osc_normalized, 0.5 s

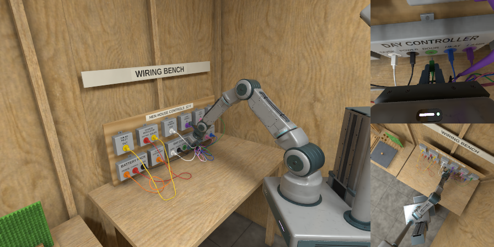R 546 -486 84, 44 -38 -81, -64 -76 0, 12. Base. Camera 451 763 658, 9 -95 -31, -100 -8 -5

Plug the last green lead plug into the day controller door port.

[-0.003, 0.000, -0.042, 0.000, 0.000, 0.000, 1.00, 0.000, 0.000, 0.000]
